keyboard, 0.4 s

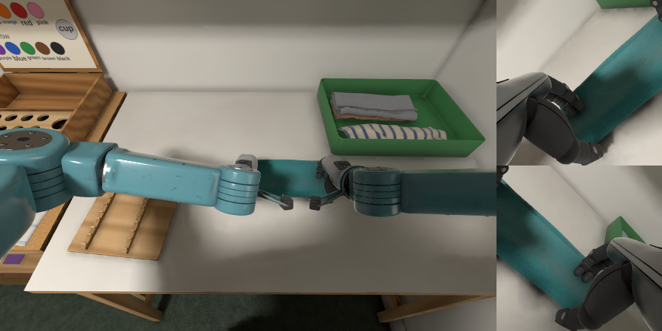R 186 496 325, 0 99 11, 2 -11 99, 54, tips 15 12 124, 21 81 125, 4 81 125. L -1 497 329, 0 99 11, -2 11 -99, 54, tips 15 -13 125, 21 -81 125, 4 -81 125. Base. Head 0 52. Camera 520, 0 78 62, 100 0 0

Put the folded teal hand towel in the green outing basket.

R> f5 x3 thumb 0 2 0 index 0 -1 0 middle 0 -1 0 L> f5 x3 thumb 0 -2 0 index 0 2 0 middle 0 1 0
